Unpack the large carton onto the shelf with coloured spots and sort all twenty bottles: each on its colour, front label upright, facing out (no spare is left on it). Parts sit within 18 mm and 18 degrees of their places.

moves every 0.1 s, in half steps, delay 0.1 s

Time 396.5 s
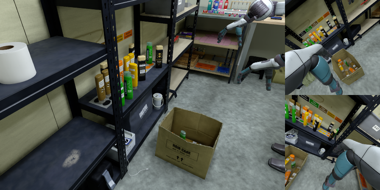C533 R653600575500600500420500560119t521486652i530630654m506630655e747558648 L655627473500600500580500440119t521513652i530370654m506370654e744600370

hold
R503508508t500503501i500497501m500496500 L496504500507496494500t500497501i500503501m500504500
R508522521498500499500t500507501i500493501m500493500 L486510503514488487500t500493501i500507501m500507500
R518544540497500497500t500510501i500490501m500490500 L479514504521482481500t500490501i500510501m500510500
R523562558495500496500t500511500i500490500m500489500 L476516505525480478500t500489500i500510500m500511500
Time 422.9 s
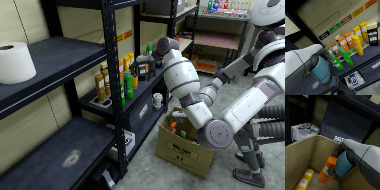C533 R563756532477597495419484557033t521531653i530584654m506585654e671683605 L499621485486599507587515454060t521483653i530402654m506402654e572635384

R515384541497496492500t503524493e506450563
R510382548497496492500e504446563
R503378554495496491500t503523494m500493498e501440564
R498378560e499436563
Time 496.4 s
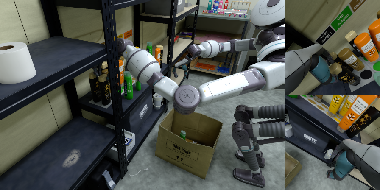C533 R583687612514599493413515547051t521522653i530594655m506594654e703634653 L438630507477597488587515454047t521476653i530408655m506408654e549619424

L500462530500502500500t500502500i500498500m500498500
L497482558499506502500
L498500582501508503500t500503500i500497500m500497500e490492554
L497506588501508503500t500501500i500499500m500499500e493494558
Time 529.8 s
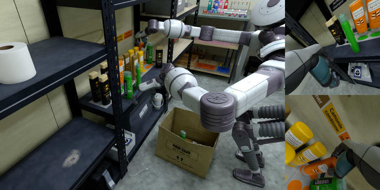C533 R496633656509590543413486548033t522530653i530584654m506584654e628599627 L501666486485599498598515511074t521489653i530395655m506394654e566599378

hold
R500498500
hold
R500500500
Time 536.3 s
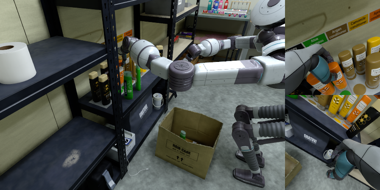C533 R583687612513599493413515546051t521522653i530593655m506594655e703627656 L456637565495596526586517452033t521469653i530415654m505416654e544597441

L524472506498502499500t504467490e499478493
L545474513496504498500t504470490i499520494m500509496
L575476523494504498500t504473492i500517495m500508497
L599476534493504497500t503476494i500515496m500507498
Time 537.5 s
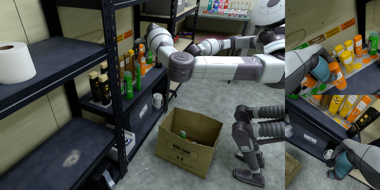C533 R583687612513599493413515546051t521522653i530593655m506594655e703627656 L500626587501598520583510446034t522470653i530416655m505416654e543588449

L547498614504498500500e511498601
L537500612506496502500e515500602
L525504609506496502500e519502602
L516508609503496503500t503476493i499515496m500507497e527502605
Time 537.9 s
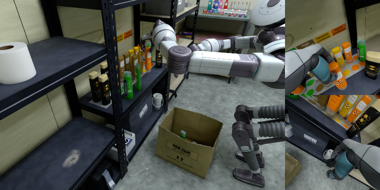C533 R583687612513599493413515546051t521522653i530593655m506594655e703627656 L511626611502598522584511447033t522470653i530416654m506416654e545588469

L508516612502494505500e535504617
L502522616502492505500m500507498e544506621
L499524604503494503500t503475493i500516496e545510608
L499522582503494503500e542510585
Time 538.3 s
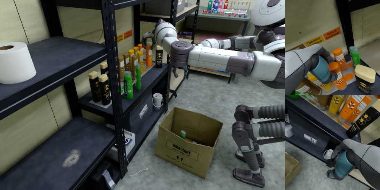C533 R583687612513599493413515546051t521522653i530593655m506594655e703627656 L513630634499597523586513450033t522470653i530416654m506417654e552589493

L499514554e531510555
L500508530503498503500e517506531
L497502512503498503500
hold
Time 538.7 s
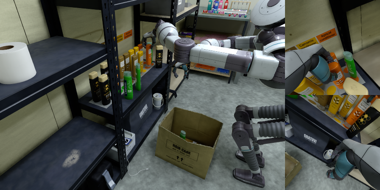C533 R583687612513599493413515546051t521522653i530593655m506594655e703627656 L513633647497597524587514453033t522469653i530416655m506416654e559591507

L498498499t503477494i499515496
hold
hold
L500504500502500501500
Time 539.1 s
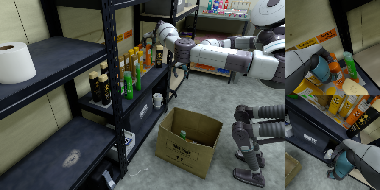C533 R583687612513599493413515546051t521522653i530593655m506594655e703627656 L512634648496597525587516453033t522470653i530416655m506416654e559591507

L500510500
L500514500
L500510500t502483496i500511497m500505498
L500504500t501494499i500504499m500502499
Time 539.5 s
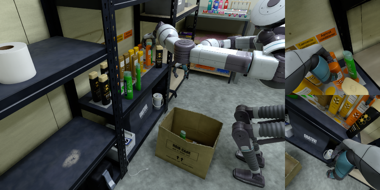C533 R583687612513599493413515546051t521522653i530593655m506594655e703627656 L512636648496597526587516453033t522470653i530416655m506417654e559592507

L500502500t500501500i500499500m500499500
hold
Li500499500m500499500
Lt500501500i500499500m500499500
Lt500503500i500497500m500497500
Lt500505500i500495500m500494500
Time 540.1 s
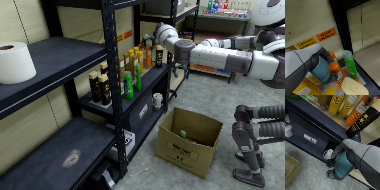C533 R583687612513599493413515546051t521522653i530593655m506594655e703627656 L512636648496597526587516453038t522472653i530413655m505415654e559593507

Li500496500
Lt500501500i500498500
L500496500
L500480500t500502500i500497500m500497500
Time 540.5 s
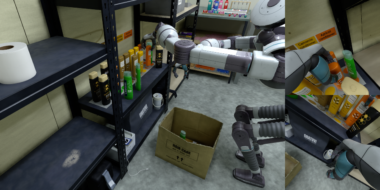C533 R583687612513599493413515546051t521522653i530593655m506594655e703627656 L512637648496597526587516453047t522476653i530409655m505409654e559593507

L500462500
L501454498i500498500
L499458491500498500500t500499500i500501500m501500500e496472494
L491470466499492497500t500499500i500501500e486476472
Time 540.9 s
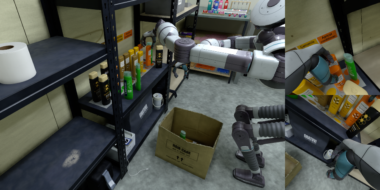C533 R583687612513599493413515546051t521522653i530593655m506594655e703627656 L512630648496597526587516453051t521478653i530406655m505406655e559590507

L483478434497486497500t500498500i500502500m500502500e473482447
L473490399498480495500t500497500i500502500m500501500e460490415
L471498379496476494500t500499500m500501500e458494406
L470502376497474492500m500501500e463496404
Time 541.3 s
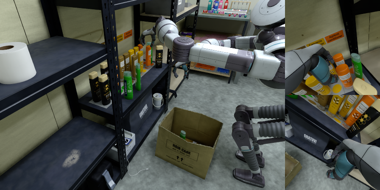C533 R583687612513599493413515546051t521522653i530593655m506594655e703627656 L509625636495597525591515461048t522476653i530408655m506408654e554586497

L475500387497476492500e471496411
L476500394496478494500e476496418
L475498391496478494500e479496421
L473496384497476492500e482496414
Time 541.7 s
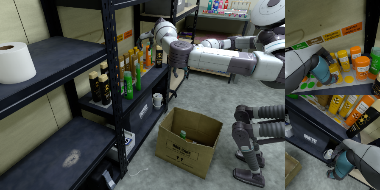C533 R583687612513599493413515546051t521522653i530593655m506594655e703627656 L504626611495597523597510478046t522475653i530409655m506409654e547586478

L472496373499474493500e483496408
L472496368499472493500e487496403
L470498367497472492500e492498403
L470496367499472493500e496496407
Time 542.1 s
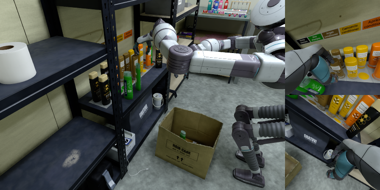C533 R583687612513599493413515546051t521522653i530593655m506594655e703627656 L499625586495597522600506496046t522475653i530409655m506409654e544585458

L472500368499472493500e500500404
L475498385499476493500e503498416
L479500406498480495500e504500434
L486498437497486497500
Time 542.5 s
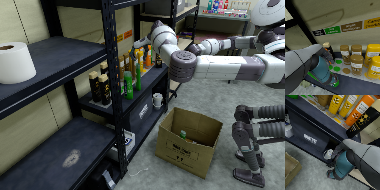C533 R583687612513599493413515546051t521522653i530593655m506594655e703627656 L493624560495598521599502515046t522475653i530409655m506409654e544585439

L492500462499492497500
L498500484
L499500493498498499500
hold
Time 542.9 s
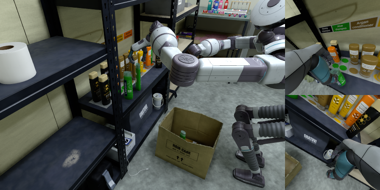C533 R583687612513599493413515546051t521522653i530593655m506594655e703627656 L491624550495598521598500521046t522475653i530409655m506409654e544585432

hold
L499528502
L499552502t500499500i500502500m500502500
L500558500t500496500i500505500m500505500e500522496
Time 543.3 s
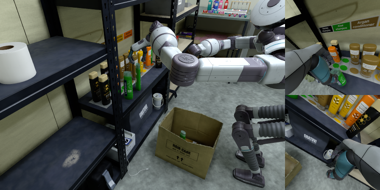C533 R583687612513599493413515546051t521522653i530593655m506594655e703627656 L491625550495598520598500522046t522475653i530409655m506409654e544586433

L498542499t500494500i500506500m500506500
L500520500t500491500i500508500m500508500
Lt500490500m500509500
L500500500t500491500i500506500m500505500
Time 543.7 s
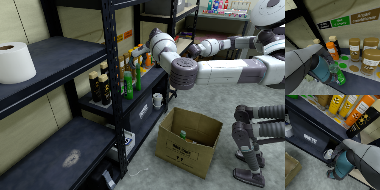C533 R583687612513599493413515546051t521522653i530593655m506594655e703627656 L491635550495598520598500522034t522470653i530415655m506415654e544590432

Lt500502500i500501500m500505500
Lt501490497i500509497m500503498
Lt502476492i500517494m500507496
Lt503465487i499522492m500509495
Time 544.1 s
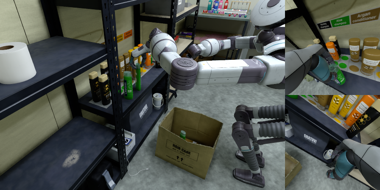C533 R583687612513599493413515546051t521522653i530593655m506594655e703627656 L491635550495598520598500522026t522466653i530420654m506421654e544590432

L500498500
L498486499i499522492m501510496
L495476502501502498500
L476474509502510496500
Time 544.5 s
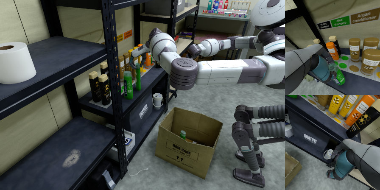C533 R583687612513599493413515546051t521522653i530593655m506594655e703627656 L491634550496598520598500522024t521464653i530420654m505421653e544590432

L457478519501520494500
L433486525502530490500e498494519
L418490530501538487500e498494530
L410490527500542489500e497498542
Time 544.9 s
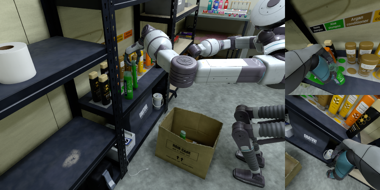C533 R583687612513599493413515546051t521522653i530593655m506594655e703627656 L481630554505598520600494506024t521464653i530420654m506421654e544589435

L413490526501542492500e498500551
L421490527502540494500e500504561
L431492529504536495500e501502570
L441496531504532495500e503502575
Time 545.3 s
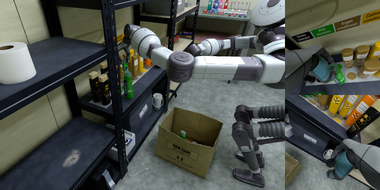C533 R583687612513599493413515546051t521522653i530593655m506594655e703627656 L464629560518597516596487477024t521464653i530420654m506421654e543588446

L449500533505526498500e504502578
L459502530504520502500e507502566
L466500523504516506500e507500549
L468504514505514513500
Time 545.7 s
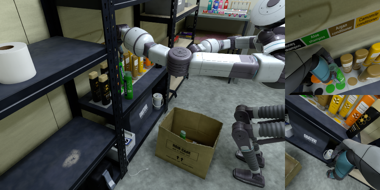C533 R583687612513599493413515546051t521522653i530593655m506594655e703627656 L454629566522596515590486460024t521464653i530420654m506421654e544588462

L466506509506510518500
L471510503505506519500
L481508498504502517500
hold
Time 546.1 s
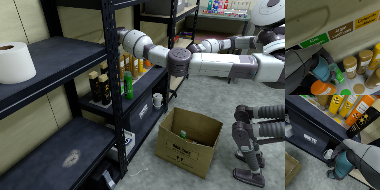C533 R583687612513599493413515546051t521522653i530593655m506594655e703627656 L447631567512598517588497453024t521464653i530420654m506421654e545591466

hold
L502496501502500501500
Lt505468489m500510497
hold
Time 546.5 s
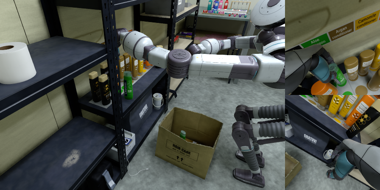C533 R583687612513599493413515546051t521522653i530593655m506594655e703627656 L447632567509598518588500453024t521464653i530420654m506421654e544592463

hold
hold
Lt504469489i499521493
Lt504470490m501508497
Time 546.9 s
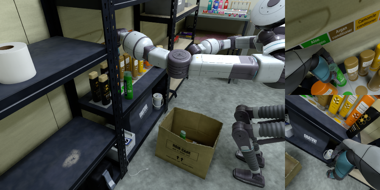C533 R583687612513599493413515546051t521522653i530593655m506594655e703627656 L447632567509598518589500453024t522465653i530420654m505421654e544592463

L502502501499500502500t504471490i500520494
L502510501
L502514501t503472491
L500514500t503475492i499518494m500507497
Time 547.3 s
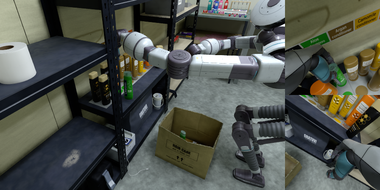C533 R583687612513599493413515546051t521522653i530593655m506594655e703627656 L447633567509598518589501453024t522465653i530420655m506421654e544592462

L500506500t501488497i499508498m500503499
L500500500t501500500i500499500m500499500
Lt500501500
Li500499500m500499500
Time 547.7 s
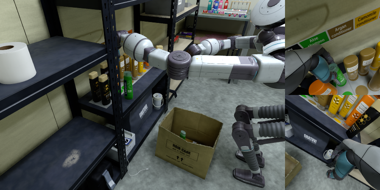C533 R583687612513599493413515546051t521522653i530593655m506594655e703627656 L447635567508598518588501453027t522466653i530418655m505420654e544594462

Lt500500499m500499500
Lt500501500i500498500m500498500
Lt500504500i500496500m500496500
Li500496500
Lt500502500i500498500
Lm500499500
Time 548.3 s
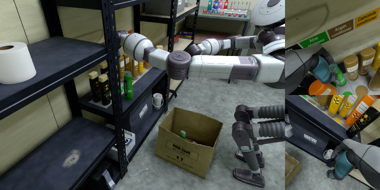C533 R583687612513599493413515546051t521522653i530593655m506594655e703627656 L447635567508598518589501453035t522470653i530414655m505416654e544594462

L500486500t500502500i500498500m500496500
L500468500t499500500i499500500m500498500
L500454500499500502500t500503500i500497500m500496500
L500456500t500501500i500499500m500499500
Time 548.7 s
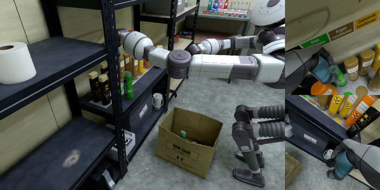C533 R583687612513599493413515546051t521522653i530593655m506594655e703627656 L447630567508598518589501454038t521471653i530413655m505413654e544592463

L500466496498490499500t500504500i500496500m500496500e499472502
L499476493497480497500t500501500i500500499m500499500e501472498
L499484487496464494500t500504500i500497499m500496500
L499492482496452494500t500501500i500499500m500499500
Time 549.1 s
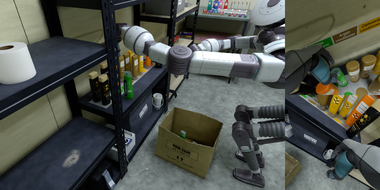C533 R583687612513599493413515546051t521522653i530593655m506594655e703627656 L447624566508598517593499462044t521474653i530411654m505410654e544587463

L500496480496446494500t500504500i500496500m500496500
L501500478497446492500t500501500i500499500m500499500
L500500480497448492500t500504500i500496500m500496500
L499500482496452494500t500501500i500499500m501500500e505480524
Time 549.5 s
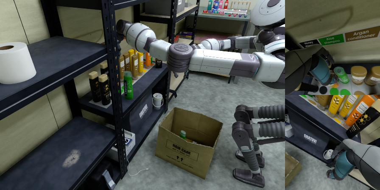C533 R583687612513599493413515546051t521522653i530593655m506594655e703627656 L447623562506598518600494499049t521477653i530408654m505407654e545584463

L501498483498452495500t500504500i500496500m501497500e506480527
L502498479499450493500t500501500i500499500m500499500e507484529
L501496477501446494500t500504500i500496500m500496500
L503500477501444494500t500507500i500494500m500494500
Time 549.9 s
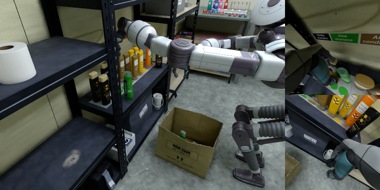C533 R583687612513599493413515546051t521522653i530593655m506594655e703627656 L446623558504598520593489534055t521479653i530404654m506404655e546580468

L502500479502444494500t500510500i500491500m500491500
L503498477502444494500i500493500
L504500476502444494500
L506500476502444494500
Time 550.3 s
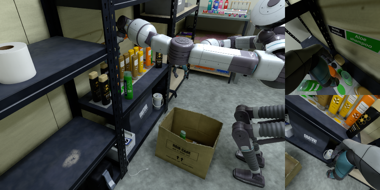C533 R583687612513599493413515546051t521522653i530593655m506594655e703627656 L447622553498597523572485568073t521489653i530396654m506396655e547579475

L507502479502450494500
L506502481502456496500e512490533
L504502485501468498500
L502500490501480498500
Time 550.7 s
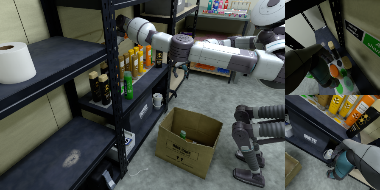C533 R583687612513599493413515546051t521522653i530593655m506594655e703627656 L447622548492597524544481588074t521489653i530395654m506395655e549578482

L502498496501490498500
hold
hold
L502526501500502500500
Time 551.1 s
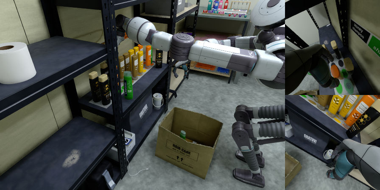C533 R583687612513599493413515546051t521522653i530593655m506594655e703627656 L448622548491597524538481590074t521489653i530395654m506395655e550578484

L502550501
L500560500
L500550500t500496500i500502500m500502500
L502538501t500497500i500501500m500501500
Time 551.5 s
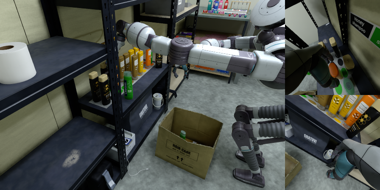C533 R583687612513599493413515546051t521522653i530593655m506594655e703627656 L448631548491597524539481590074t521489653i530395654m506395655e549582482

L502528501t501490500i500506500m500503500
L500516500t500498500i500502500m500501500
Lt500497500i500502500m500501500
Lt500502500m500502500
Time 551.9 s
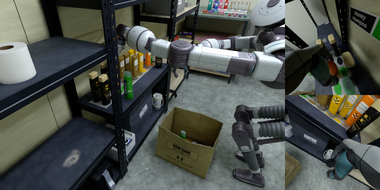C533 R583687612513599493413515546051t521522653i530593655m506594655e703627656 L448636548491597525539481590065t522483653i530399654m506397655e548586481

Lt500499500i500502500
Lt500496500i500505500m500505500
Li500505500m500508500
Lt500496500i500499500m500505500
Lt500501500i500499500m500505500
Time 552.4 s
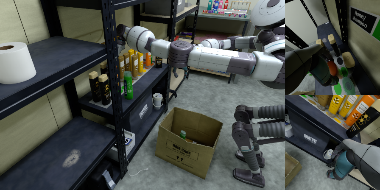C533 R583687612513599493413515546051t521522653i530593655m506594655e703627656 L448636548491597525539481590059t521482653i530401654m506404655e548586481

Lt500495500i500504500m500502500
Lt501482498i499514499m500506499
Lt502468494i499521497m500510497
Lt503465492i499523496m500512497
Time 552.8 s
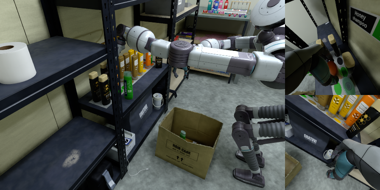C533 R583687612513599493413515546051t521522653i530593655m506594655e703627656 L448636548491597525539481590056t521480653i530402655m506406655e548586481

Lt503464491i499524495m501513496
Li499525495m501514496
hold
Lt503466491i499524495
Lt503468493i499523496m501513497
Lt503469493i499522496m501512497e502488496
Lt502470494i499521497
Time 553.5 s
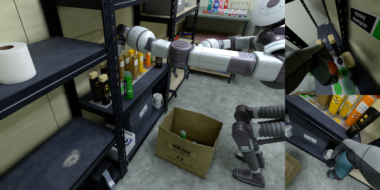C533 R583687612513599493413515546051t521522653i530593655m506594655e703627656 L448636548491597524539481590054t521479653i530403655m505406655e548586481

Lt502472494i499520497m501511497e502480496
Lt502473494
Lt502474495i499519497
hold
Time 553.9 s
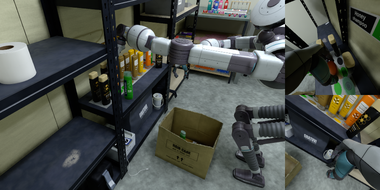C533 R583687612513599493413515546051t521522653i530593655m506594655e703627656 L448636548491597524539481590055t521479653i530403655m505406655e548583481

Lt502473494
hold
Lt502471494i499520496
L502496501
L503486503
L510476507500502500500
L528474516498502499500
L553478529497504497500
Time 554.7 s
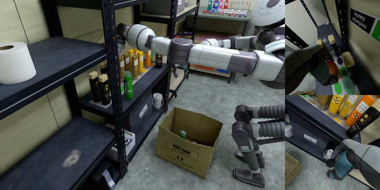C533 R583687612513599493413515546051t521522653i530593655m506594655e703627656 L449634548492597524539481590054t521479653i530403655m505406655e548582481

L580488547495506496500e498484490
L596494561494508498500
L603498568498510499500
L601500569502512501500
